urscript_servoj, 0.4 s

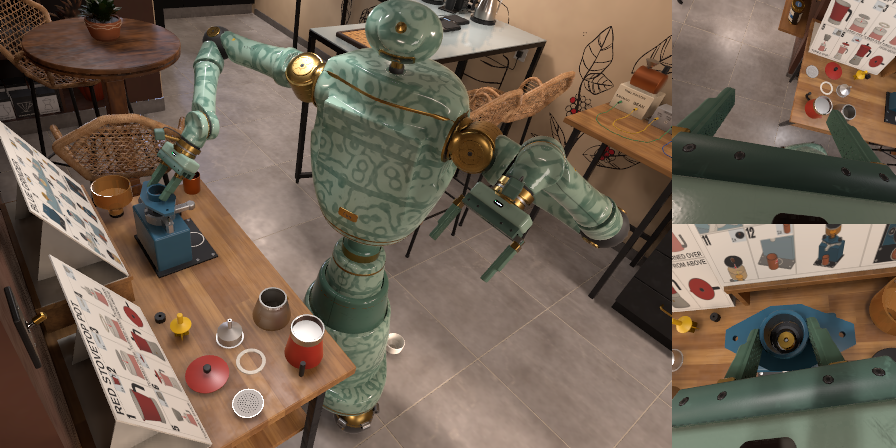R joints 56 94 -82 130 40 -55 -87, 406 -440 216, 66 -14 -74, -20 -98 1, 53. L joints 9 79 31 136 123 -103 -119, 378 342 464, 62 -22 -75, -29 -96 4, 110. Torso joints 418. Base. Camera 1052 425 1005, -69 -35 -63, -54 83 14
servoj([0.9723, 1.6389, -1.4316, 2.2635, 0.6897, -0.9591, -1.5122]) # right
rq_move(132) # right
servoj([0.1618, 1.3796, 0.5342, 2.3725, 2.1497, -1.8034, -2.0842]) # left
rq_move(0) # left
set_torso([0.418])
set_base([0.000, 0.000, 0.0000])

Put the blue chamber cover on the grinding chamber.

servoj([0.9689, 1.6307, -1.4333, 2.2567, 0.6839, -0.9537, -1.5165]) # right
rq_move(155) # right
servoj([0.1614, 1.3790, 0.5346, 2.3725, 2.1496, -1.8043, -2.0840]) # left
set_base([0.000, 0.000, -0.0002])
